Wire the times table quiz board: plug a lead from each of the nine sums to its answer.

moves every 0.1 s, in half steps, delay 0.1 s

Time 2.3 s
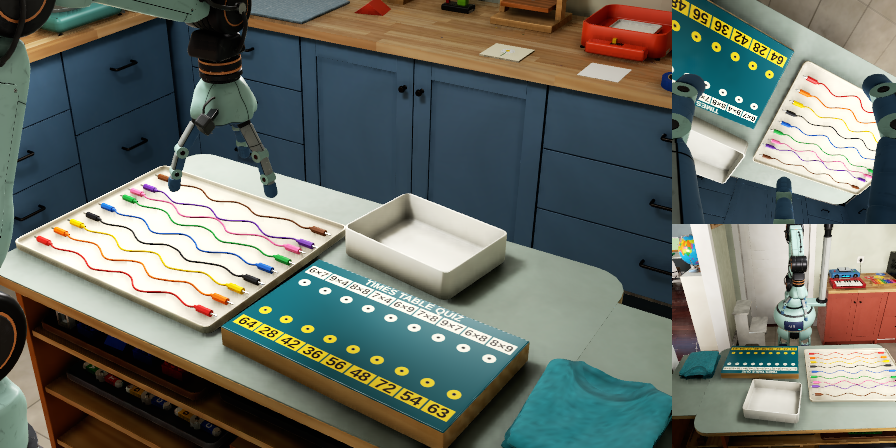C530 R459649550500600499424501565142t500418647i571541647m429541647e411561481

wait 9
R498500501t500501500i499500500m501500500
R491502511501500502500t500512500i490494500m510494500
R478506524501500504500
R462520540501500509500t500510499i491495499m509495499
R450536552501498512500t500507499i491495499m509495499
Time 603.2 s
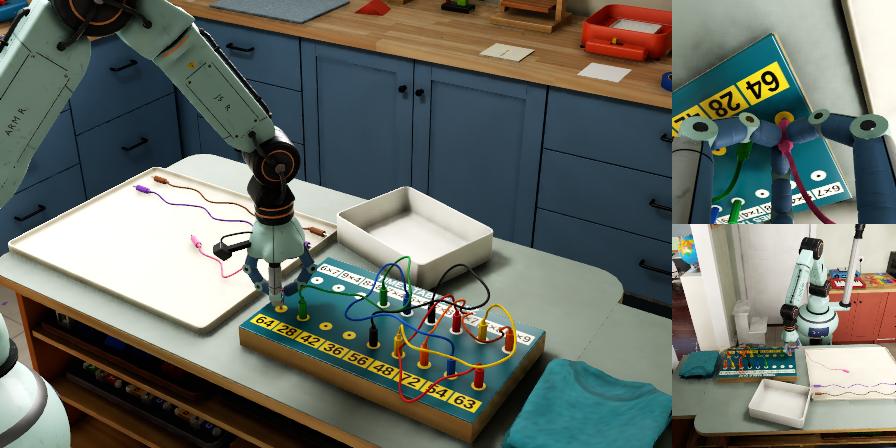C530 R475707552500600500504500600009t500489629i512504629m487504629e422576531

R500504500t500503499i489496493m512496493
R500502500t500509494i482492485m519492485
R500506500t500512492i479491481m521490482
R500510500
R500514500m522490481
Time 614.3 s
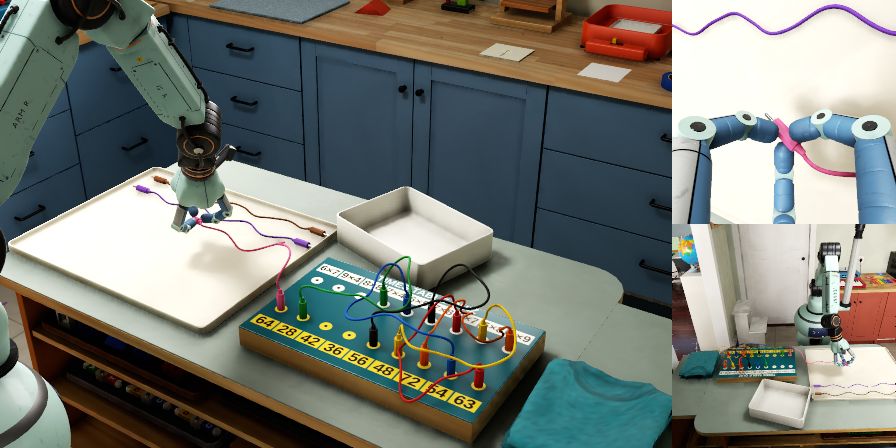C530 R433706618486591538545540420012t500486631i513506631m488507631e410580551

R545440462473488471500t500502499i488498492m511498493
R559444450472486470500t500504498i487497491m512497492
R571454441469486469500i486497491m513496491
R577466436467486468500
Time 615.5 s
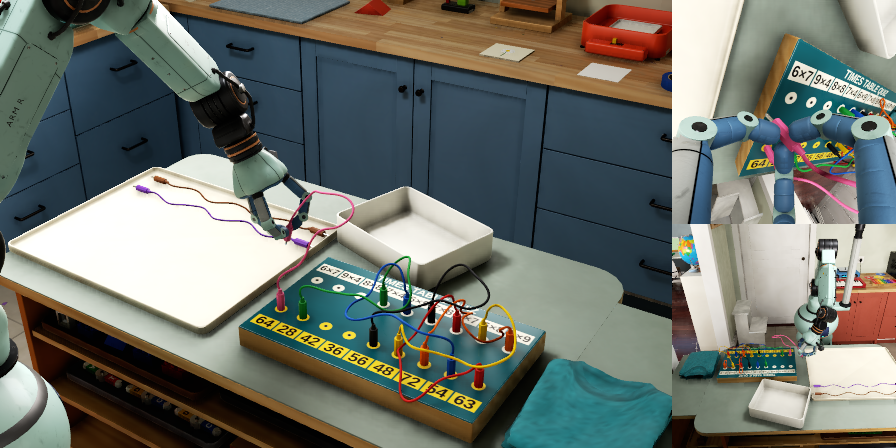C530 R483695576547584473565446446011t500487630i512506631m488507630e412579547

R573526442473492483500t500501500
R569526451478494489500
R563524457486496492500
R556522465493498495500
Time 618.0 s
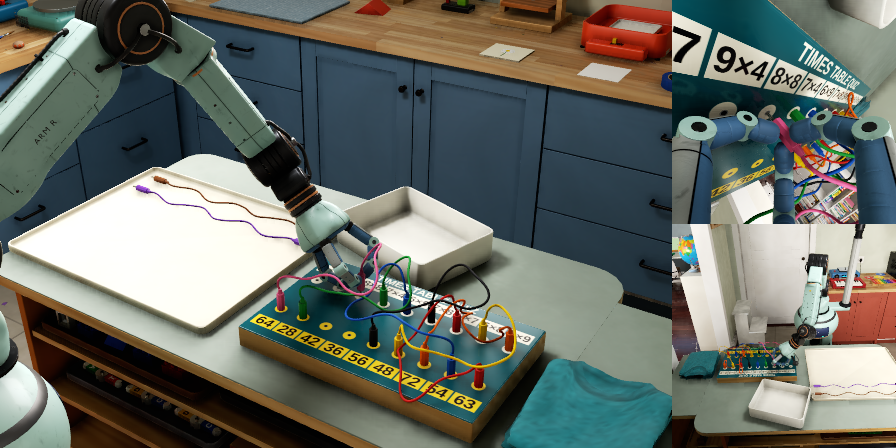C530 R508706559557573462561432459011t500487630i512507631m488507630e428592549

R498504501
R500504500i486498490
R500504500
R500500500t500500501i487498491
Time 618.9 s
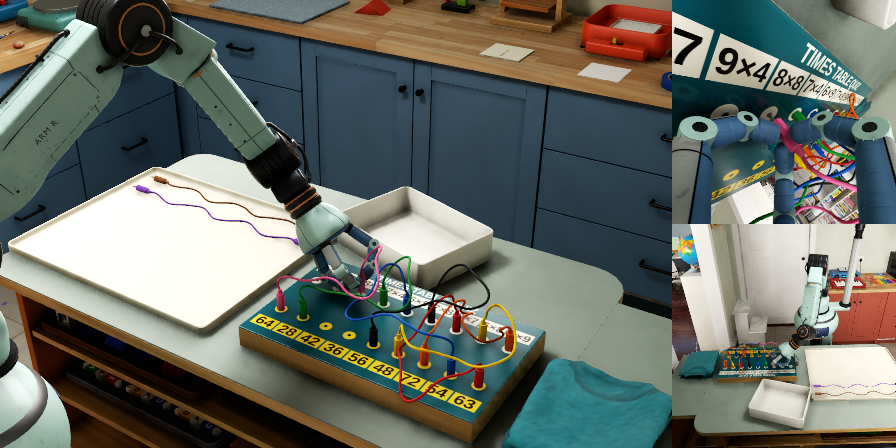C530 R508706559557573462561432459011t500487631i512508631m488507630e428592549

R500500500505500509500i487498491m513498492
R499500503512500518500
R499500503517502523500t500504496i491494493m509494493
R499498503519502526500i492494494m509494494
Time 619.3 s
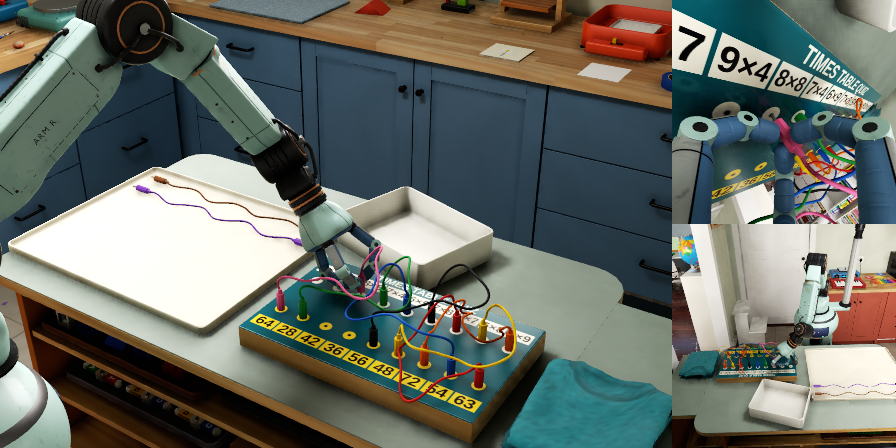C530 R508707559550580466566440455011t500487631i512508631m488507631e428591547

R501498502521500530500t500502497m509495494
R501500502519500526500i492497495
Ri491498494
Ri490498494m510497494
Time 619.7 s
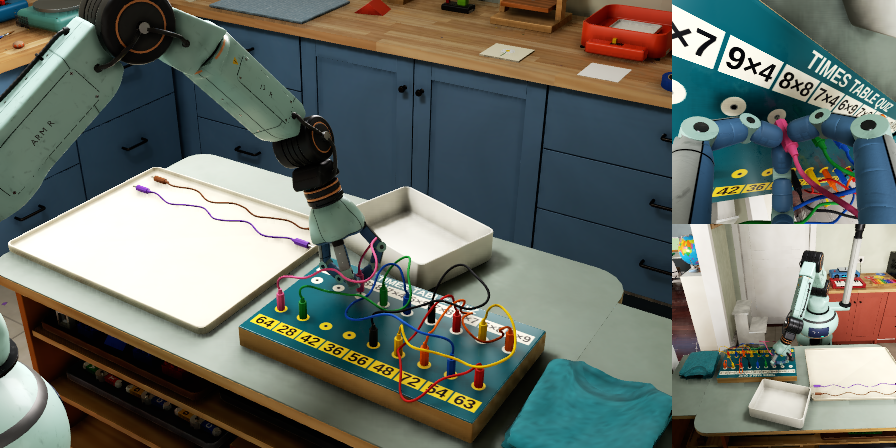C530 R507707560533592477575460448009t500490628i513504630m488505630e430589542

Rt500501500
R500500500502500504500m510497493
R502500499512500518500
R502502499522502531500
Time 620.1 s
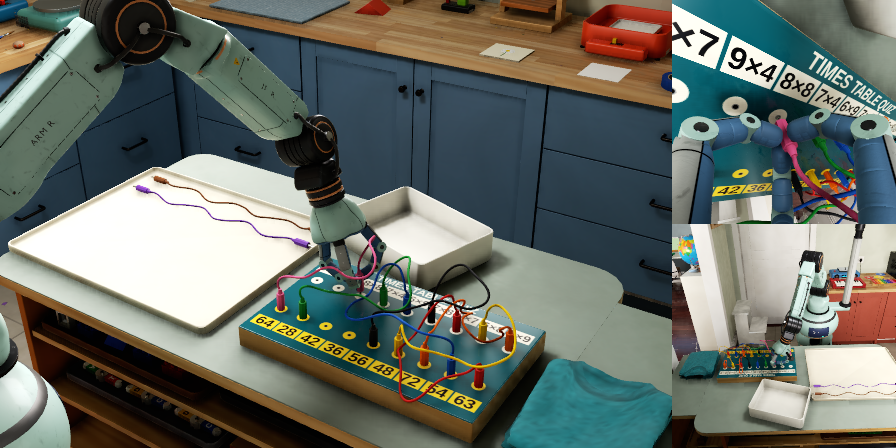C530 R507707560530593479577463447009t500490628i513505630m488505630e431589542

R503502501524500532500m510497494
R503502501523500531500
R503502501518500524500i490499495m509498495
R503502501513500520500t500501500i491499495
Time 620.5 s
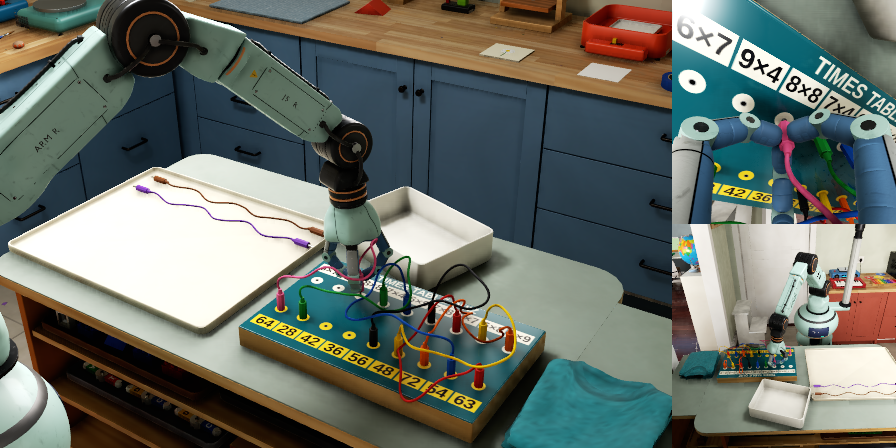C530 R507707560507600495582491443009t500489629i512505630m488505630e436591536

R501502502508500511500
Rt500500499m509497494
hold
Ri492499496
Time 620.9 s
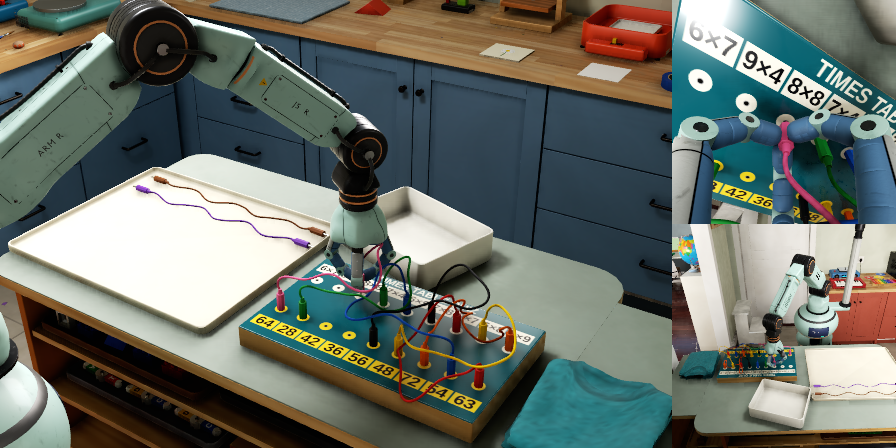C530 R507707560500600500582500443009t500489629i512505630m488506630e439594535

Rt500502499i491499495m509496494
R499504498
R501506497
R501506497
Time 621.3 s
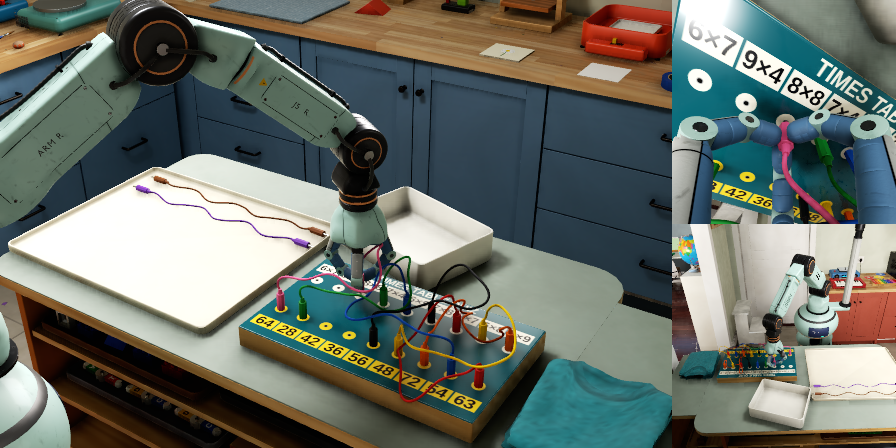C530 R507707560500600500582500443009t500489629i512505629m487505630e439594534

R500508496
R500508496
R499508498
R500508500m510497494
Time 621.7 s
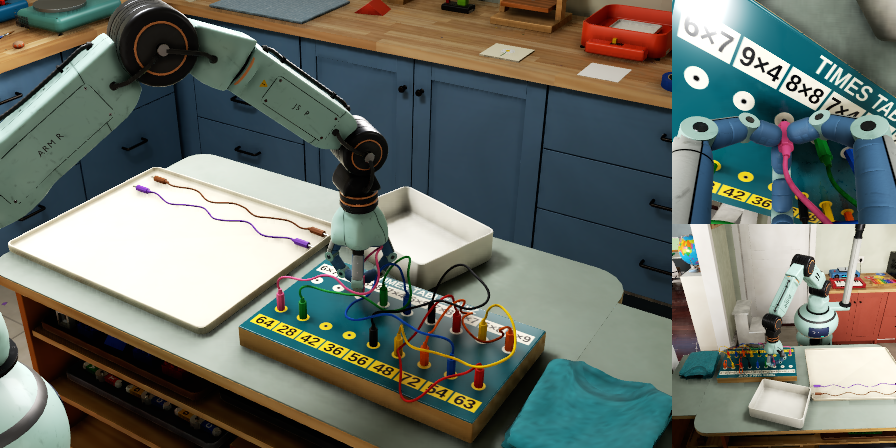C530 R507707560501600500582500443009t500489628i512505629m487505630e440594534

hold
hold
R499504498
R499502498t500506496i486495490m516494488
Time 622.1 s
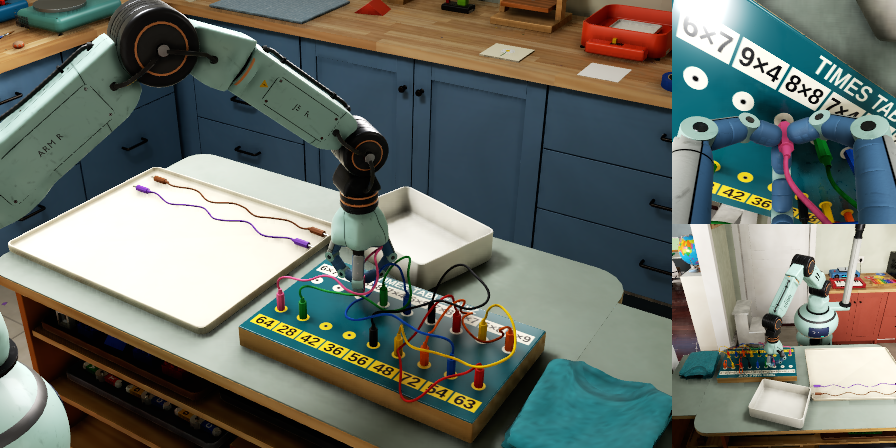C530 R507708560501600500582500443009t500489628i512505629m487505630e440594534

R500506500t500511492i480492483m522490481
R500510500i479491483m522490480
R497514499
R498518501
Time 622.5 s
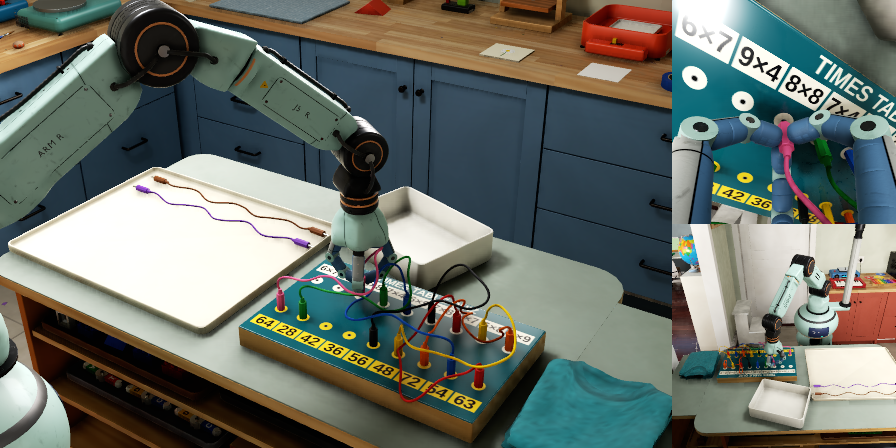C530 R507708560500600500582500443009t500489628i512505629m487505630e440594534

R500516500
R500520500m523490480
R499524498
R499526498t500511492i479490482m522490481
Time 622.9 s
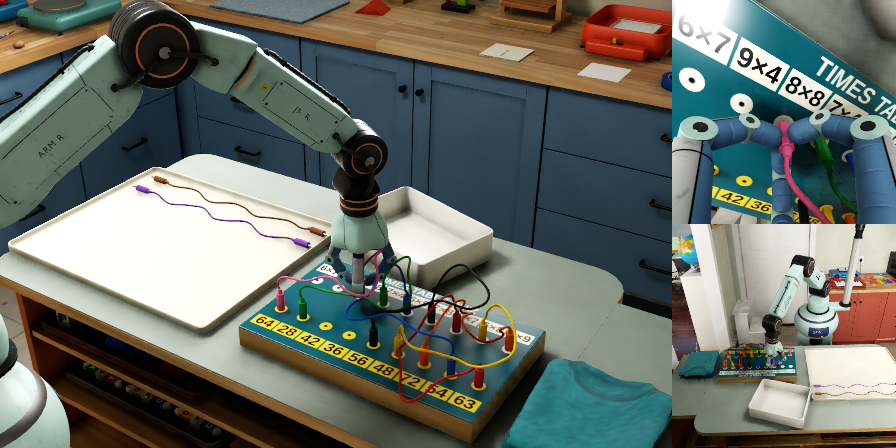C530 R507709560501600500582499443009t500489628i512505629m487505629e440595534

hold
R500520500
hold
hold
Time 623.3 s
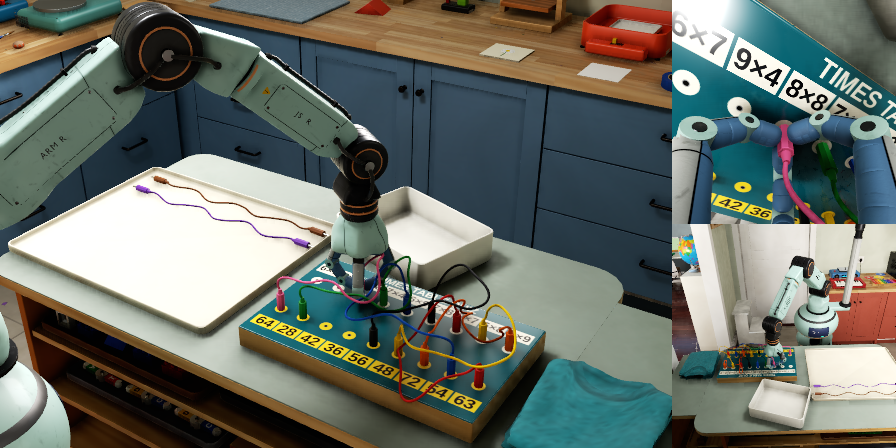C530 R507711560501600500582500443009t500489628i511506629m488506629e441596535

hold
R500504500
R498500501
R497498499
hold
R500498500
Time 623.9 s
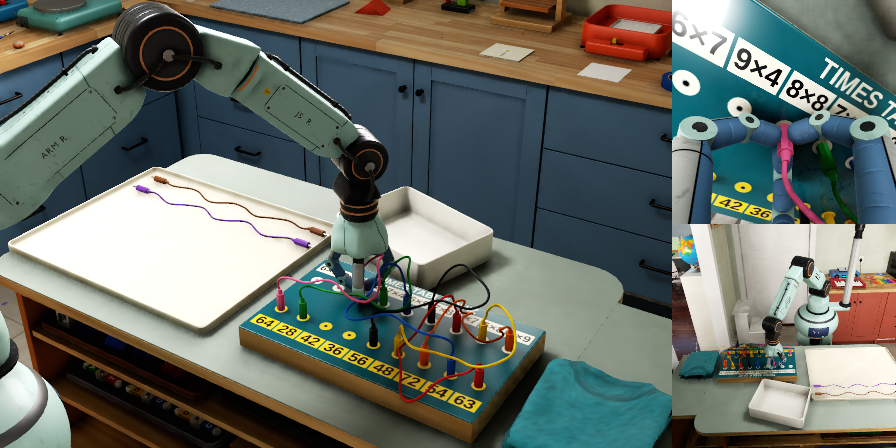C530 R507711560500600500582500443008t500489629i511505629m488505629e441596535

hold
hold
R498496501
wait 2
R500500500t500507495i489494492m512493491
R500502500t500500499i499500500m501500500
Rt500498500i502501500m498501500
Rt500496500i504502500m496502500
Rt500492502i506504501m494504501
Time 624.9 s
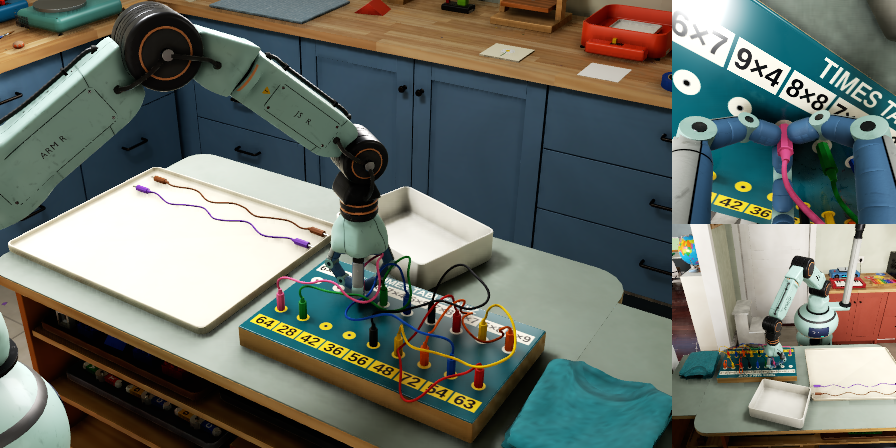C530 R507711560501600500582500443010t500488629i512506630m487506630e441596535

R502502499t500492503i507505502m494505502
Ri504503502m497503502
Rt500497502i502502502
hold
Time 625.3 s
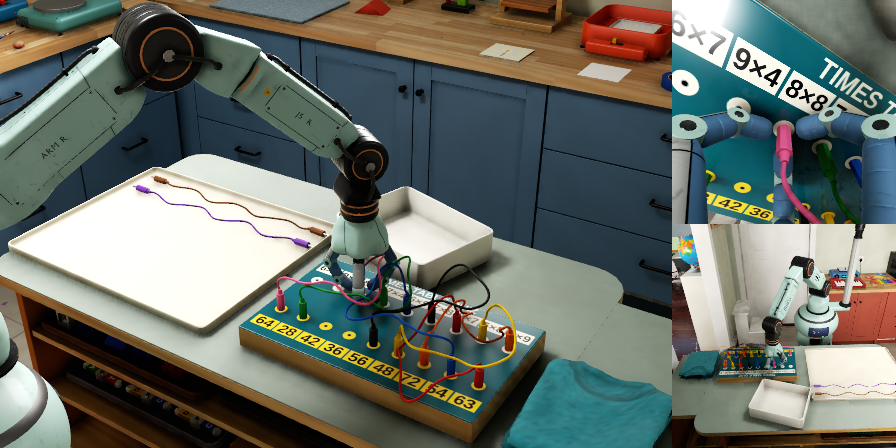C530 R507711560500600500582500443026t500480631i518510631m482510632e441596535

R500498500m500501501
R500492500
R500482500
R500466500
R500452500
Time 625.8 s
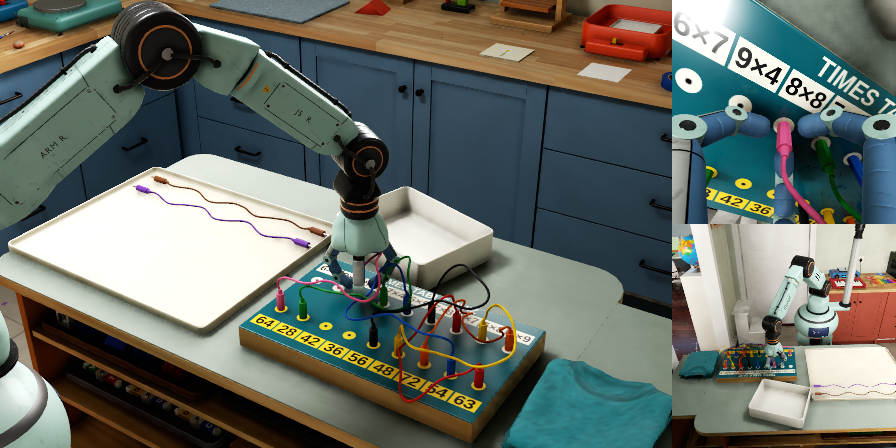C530 R507709560500600500582500443028t500478632i519511632m481511633e440595534

R497440499
R500428500
R500418500
R500412500
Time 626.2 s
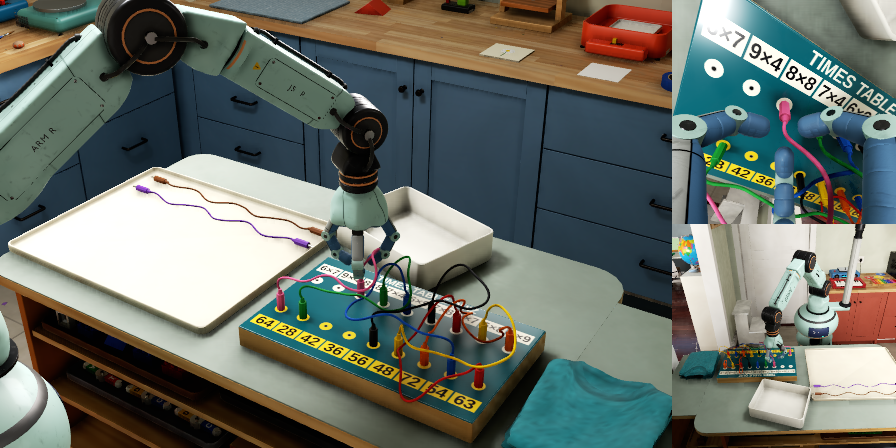C530 R507696560501600500582499443028t500478632i519511632m481511633e436589533

R500416500
R500422500
R500440500
R500462500501500502500
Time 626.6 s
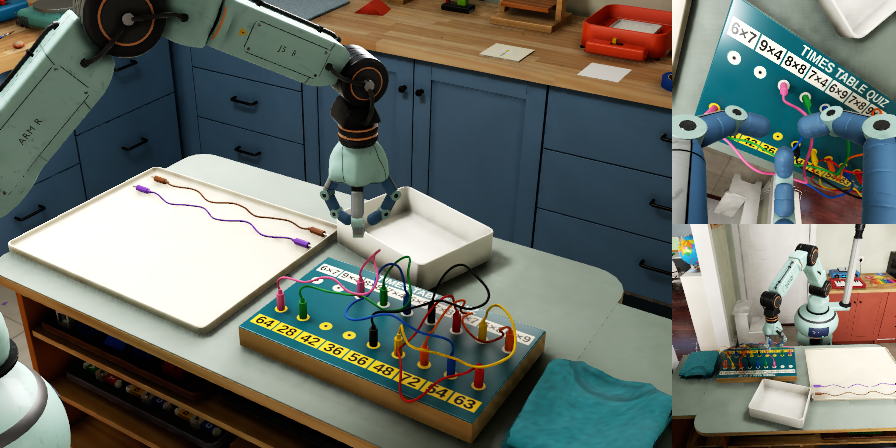C530 R507676559501600500582499443028t500478632i519511632m481511633e430581530

R501480502
hold
hold
hold
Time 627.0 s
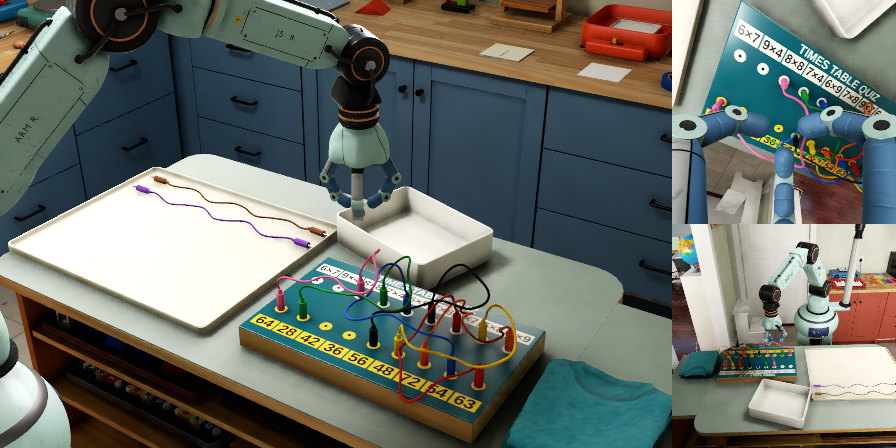C530 R507672560500600500582500443028t500478632i519511632m481511633e429581529

R490500503499488498500t500501500m501499499
R477500508496474497500t500503499i496498498m504497498
R460502515493456495500t500501500i499500500m501499500
R449504519491438491500t500503499i495497498m505497498
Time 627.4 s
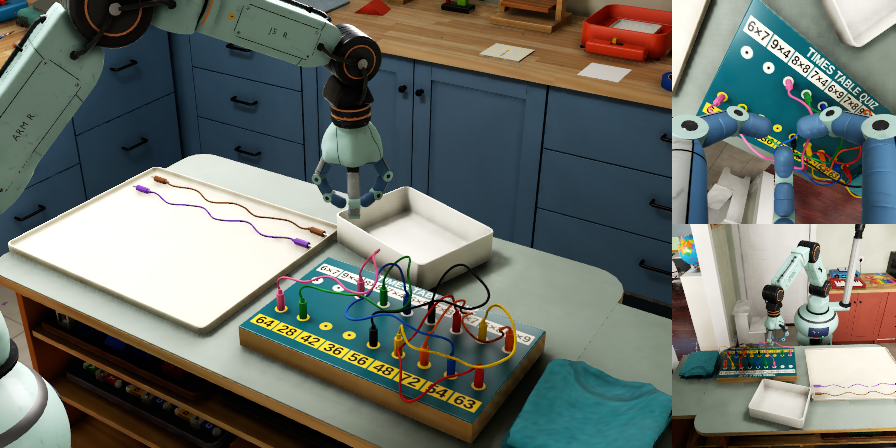C530 R504672561502600499589498454024t500480632i517510632m483510632e427579530

R438510529488418491500t500500501i500500501m499500501
R437518539485408492500m499501501
R439528547481404494500
R448534551479406495500
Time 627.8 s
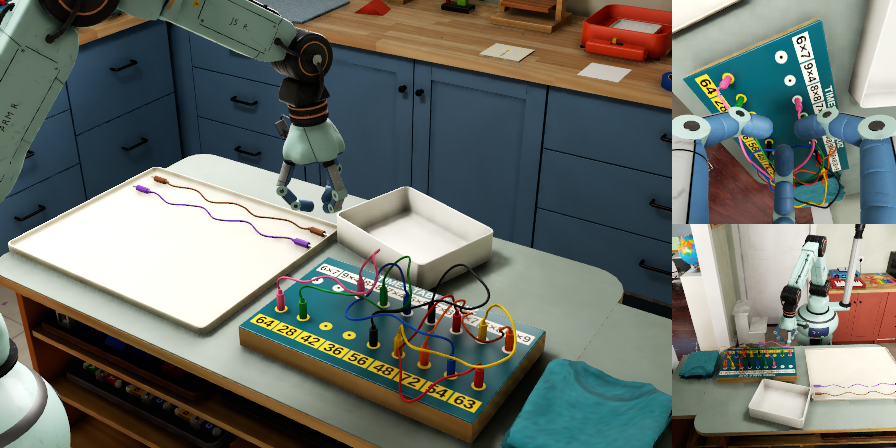C530 R491675568511599492598490517022t500480633i516510632m483510632e417573532

R452538554477408499500
R454542554475406500500
R463542557473408501500
R470542562470406503500
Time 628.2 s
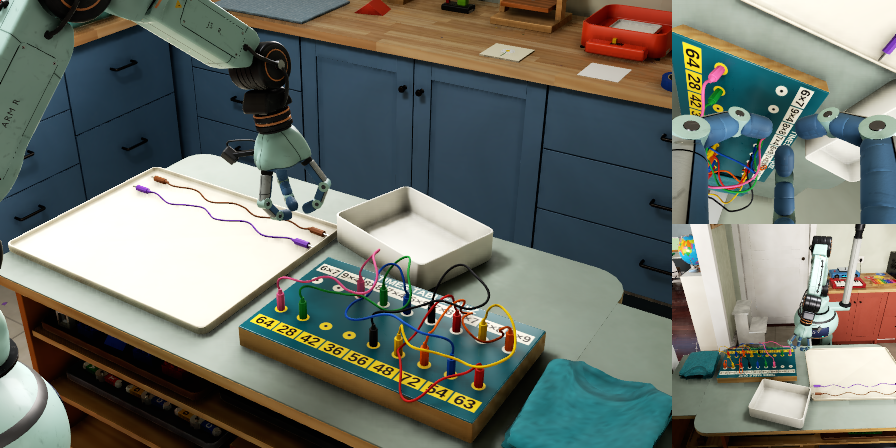C530 R481684580521597485562499579023t500480633i517510632m483510633e413574539

R485540565468408504500
R497540570466410505500
R507538571464412508500
R512538573462412509500
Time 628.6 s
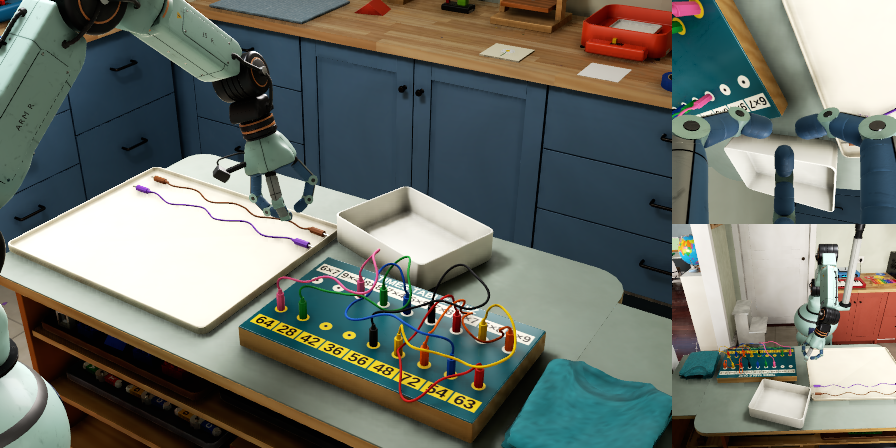C530 R478693594530593478496524597023t500480633i517510632m483510633e413582551

R513540570462416509500
R513542566464422508500
R511548553468436508500
R508554539476454506500
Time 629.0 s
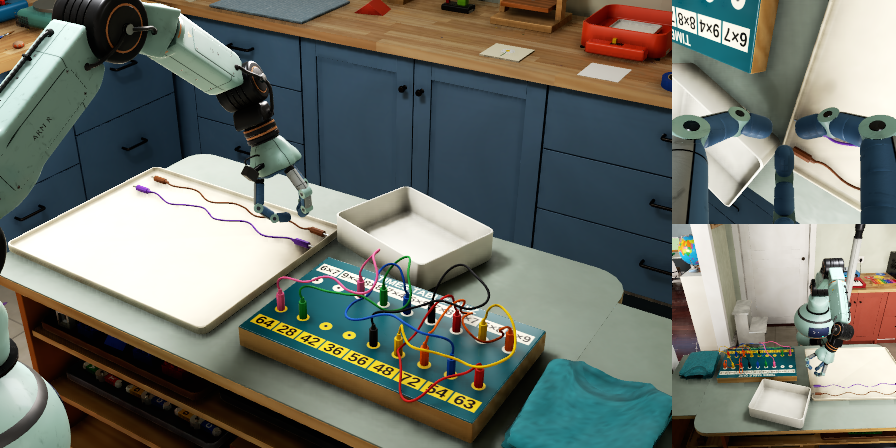C530 R481702609538588472442546567023t500480633i517510632m483510633e416596564

R505554522486472503500
R503548510494488501500
R500538504500496500500
R500524500
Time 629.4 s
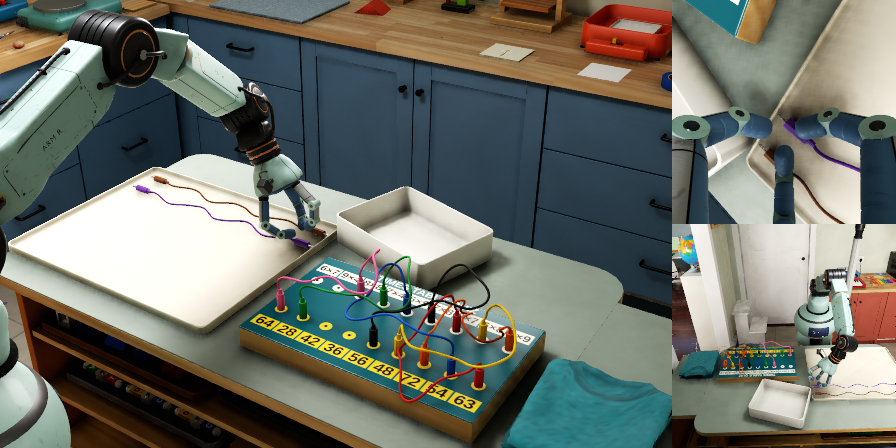C530 R482714613541587471430550550023t500480633i517510632m483510633e418609571

R500512500
R500502500500500500500
R500500500
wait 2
R502502504
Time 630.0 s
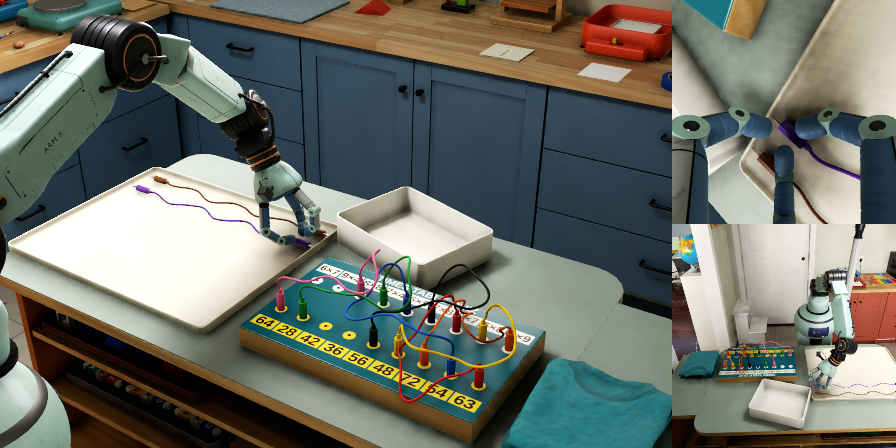C530 R482715613541587471430550550023t500480633i517510632m483510633e418609571

R502502508500502500500
R500504509
R500510504
R500512500
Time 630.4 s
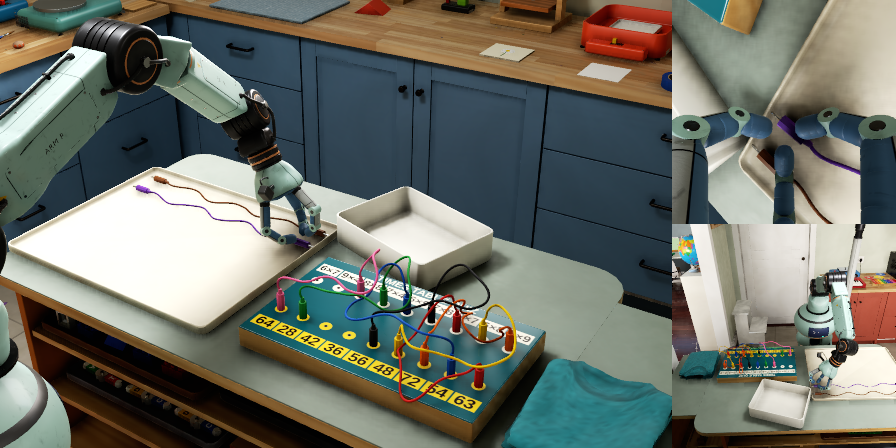C530 R482716615541587471430550551023t500480633i517510632m483510633e418611572

R500510500
R501508502
R501508502
R500508500
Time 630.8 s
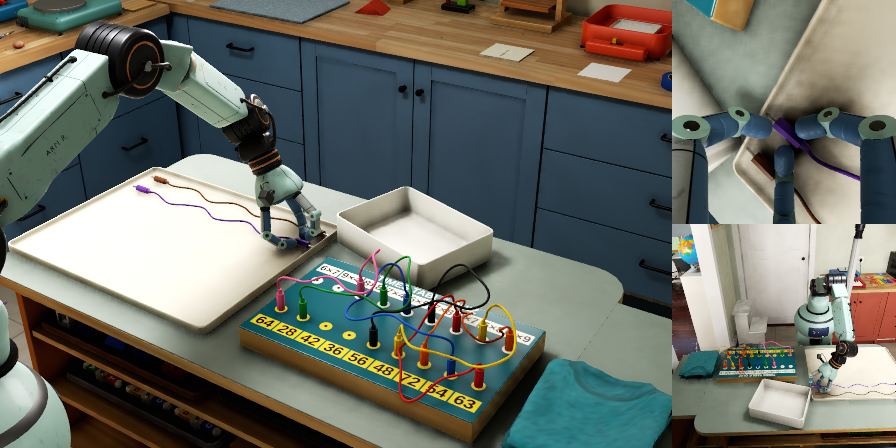C530 R482718615541587471430550551023t500480633i517510632m483510633e419613572

R500506500
R500506500
R500508500
R500500500
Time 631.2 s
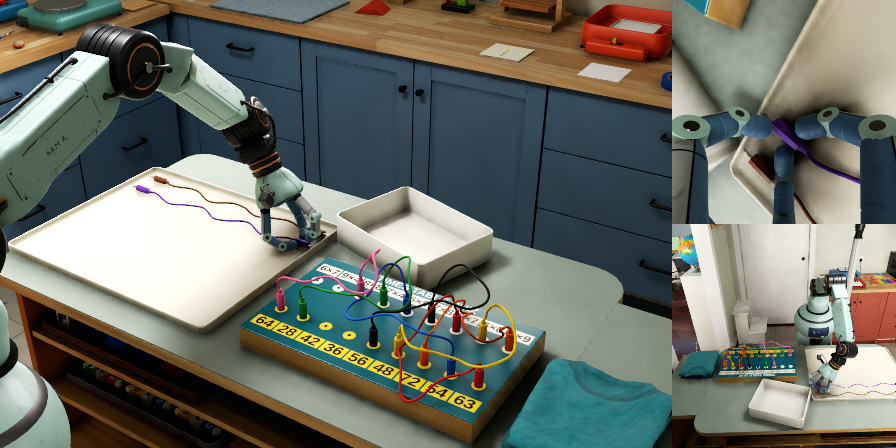C530 R482719615541587471430550551023t500480633i517509632m483509632e419613573

Rm499501501
hold
hold
hold
hold
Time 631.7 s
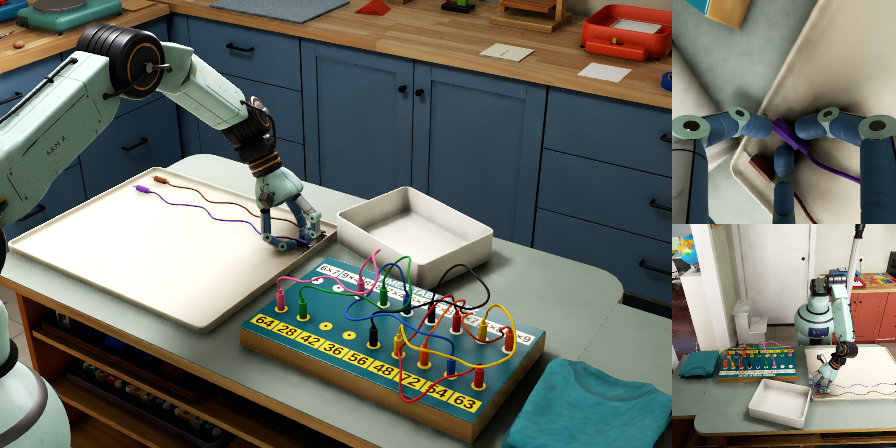C530 R482719615541587471430550551023t500480633i517510632m483510632e419613573

Rt500501500m501500500
R501502497t500503498i497498498m503498498
Rt500506496i492496495m508496495
R500502500t500509494i488493492m512493492
Rt500509495i488493492m512493492
Rt500506498
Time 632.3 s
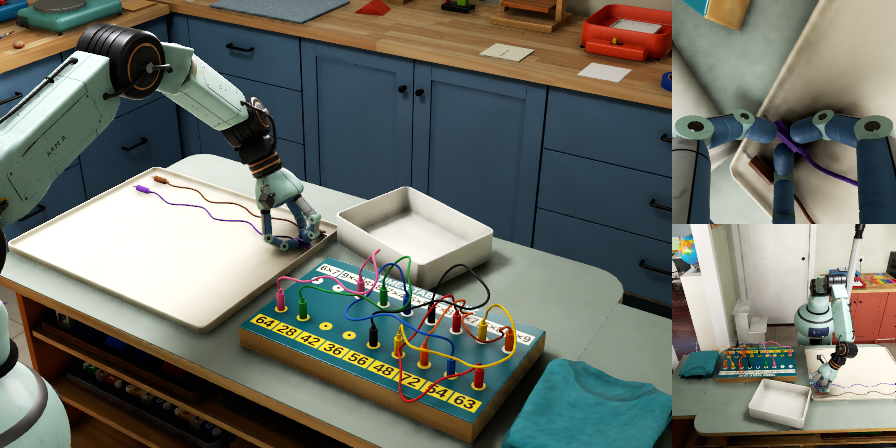C530 R482720615541587471430550551013t500486629i513507630m487507630e419613573

Rt500502501i488496493m512496493
Rt500500503m513497492
Rt500499503i487497491
hold
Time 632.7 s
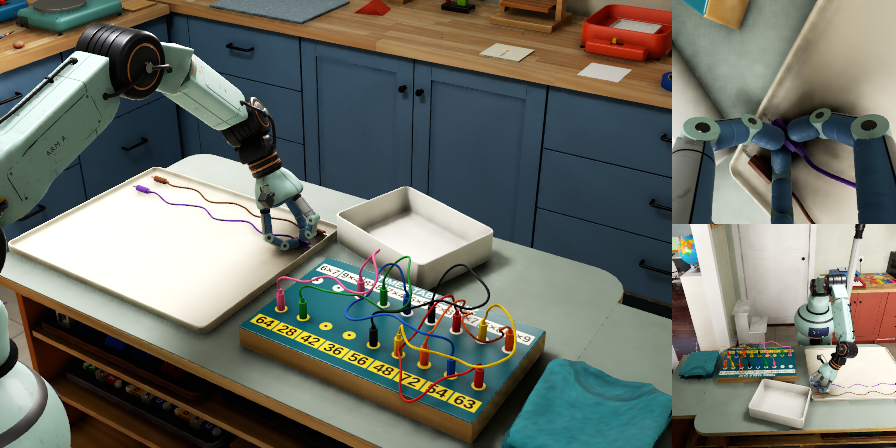C530 R482720615541587471430550551008t500491626i513505631m487505631e419613573

R502496499t500499503m513498491
R500492500t500498503i487497491
R500488500i487497491m513499491
R500484500i489498492m512500492
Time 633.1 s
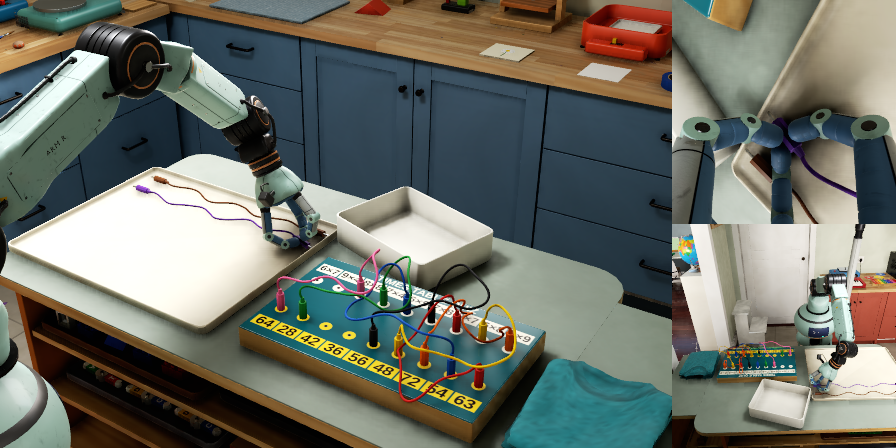C530 R482719615541587471430550551009t500490629i513506631m487505631e419613572

R500482500t500499501i489499493m511501493
R500484500t500499501i490499493
R500492500
R500498500t500499501
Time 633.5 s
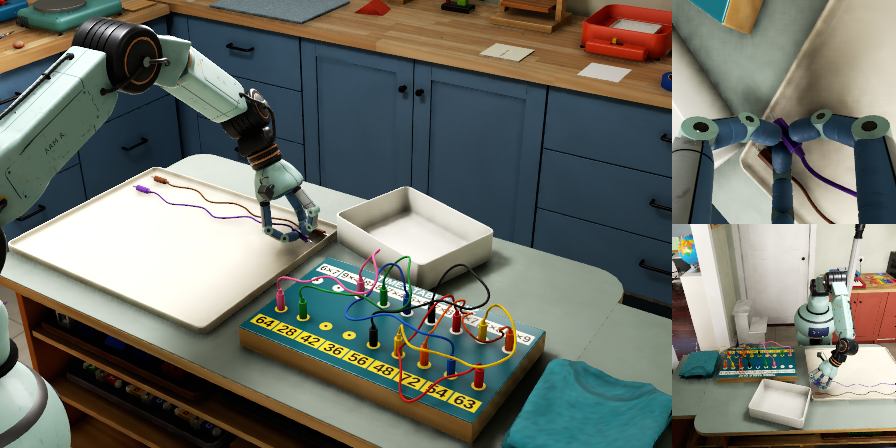C530 R482715615541587471430550551010t500488630i513506631m488506631e418611572

Rt500500501i489498492
Rt500501500m511498492
Ri488497491
hold
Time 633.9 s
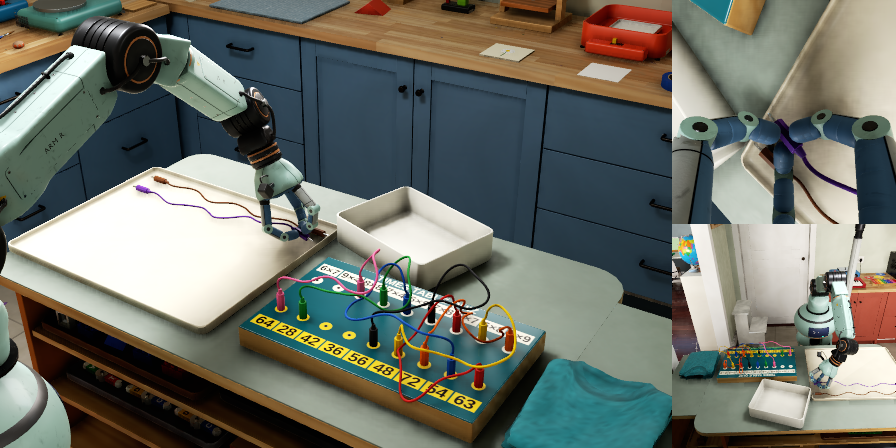C530 R482715615541587471430550551011t500488630i513507630m488507630e418611572

R500498500
R501490497502502504500
R502478495505506504500
R500458484511514508500
R498440471516520512500m512498492
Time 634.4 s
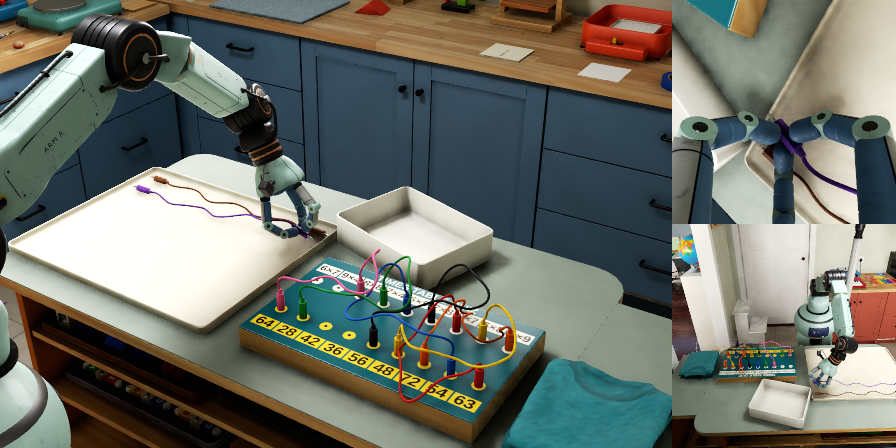C530 R482712614538588471430548553011t500488630i513506630m488507630e419609570

R496428450519528515500t500501500i487497491
R492424431523534517500
R486422415527536517500
R482428403526536515500i488498492
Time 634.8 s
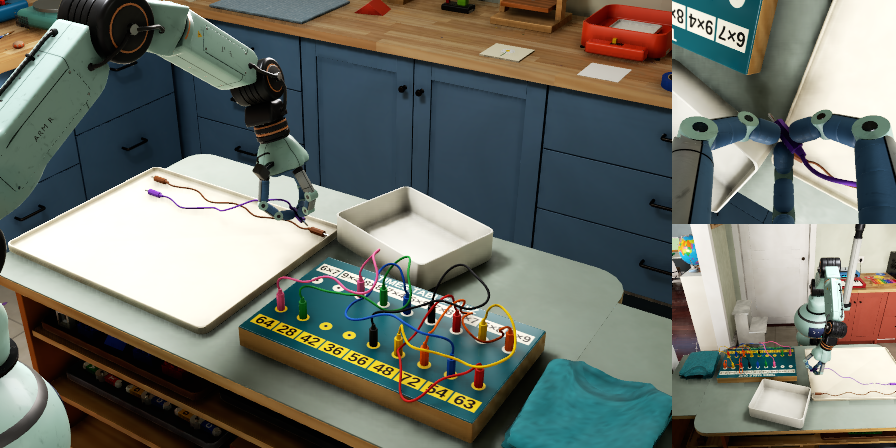C530 R481698604524595479439532573011t500488630i513506630m488507630e419593559

R480436395526538513500
R482444391527538513500
R485458385530538509500i487498491
R489470379529538507500
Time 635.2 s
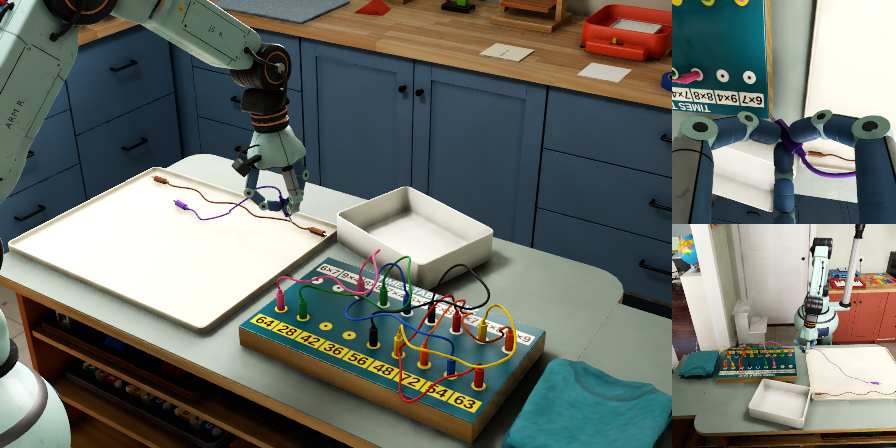C530 R477684582511599495460509591011t500488630i513507630m488507630e413574539

R492480377531538506500t500500501m511499492
R497488377534536504500
R505502383535536502500m512498492
R513514386537536501500
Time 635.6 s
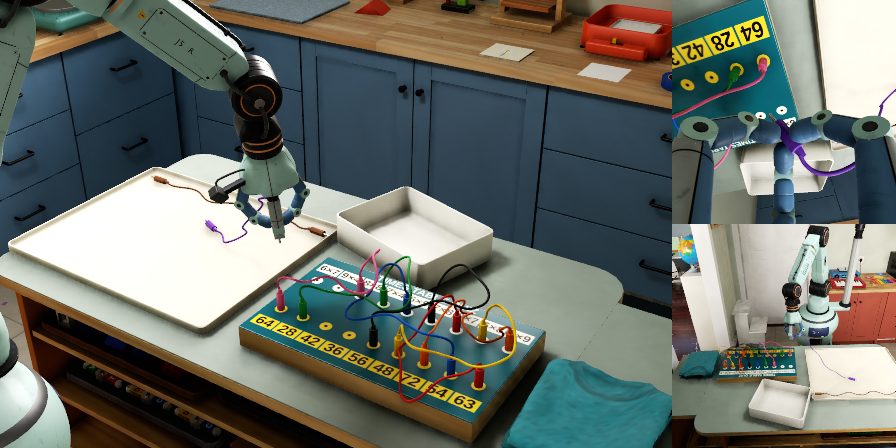C530 R475679556508598518487483598011t500488631i512507630m488507630e404563521

R524530394539536501500m512499493
R534542404541534500500m511499493
R545550414542532498500i488498492
R547552427541530496500
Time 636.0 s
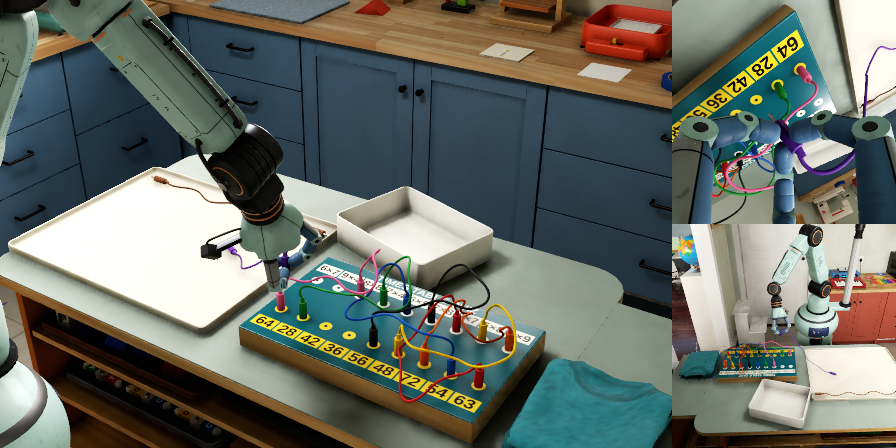C530 R480684533515589544513454588011t500488631i512507630m488507630e411564512

R546554450534524495500m512499493
R541550480523516497500
R538548507512508498500
R536540524
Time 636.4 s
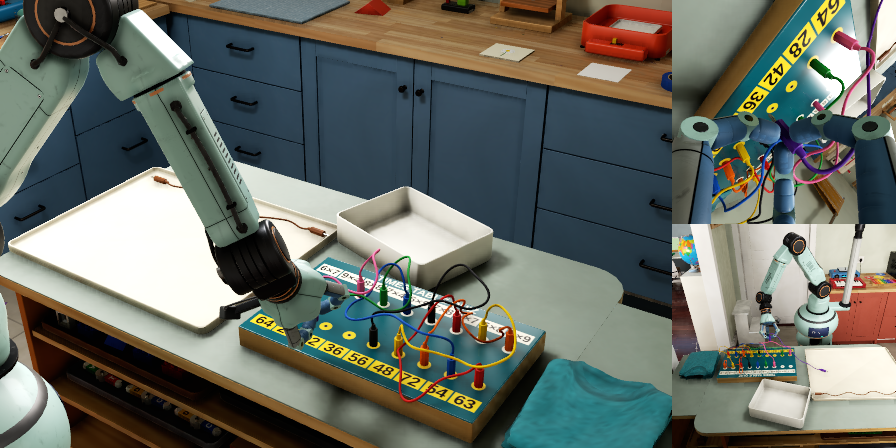C530 R491696522526574561526433570011t500488631i512507630m488507630e429575501

R534530534t500499500m511499493
R530520534500502500500
R528512530t500506496i490494494m510494494
R525506525t500507496i489494494m511494494
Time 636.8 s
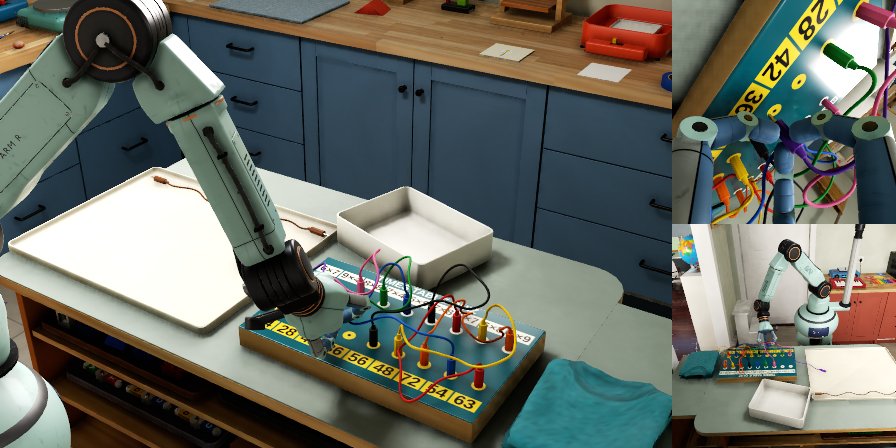C530 R499703529527573562527432568011t500487631i512507630m488507630e438582504

R517502518t500507496i488494493m512494493
R511500512t500504499
Rt500502501i490496494m510496494
Rt500499503i492498496m508497496
